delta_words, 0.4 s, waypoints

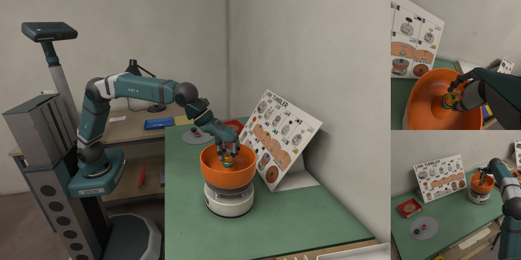R 73 385 579, 7 99 10, 83 0 -56, 3, tips 0 35 124, 30 60 125, 7 45 69. Camera 575, -4 44 90, 100 8 0

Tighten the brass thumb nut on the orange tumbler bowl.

R right 0 close 3t515510498i492489495m500500500
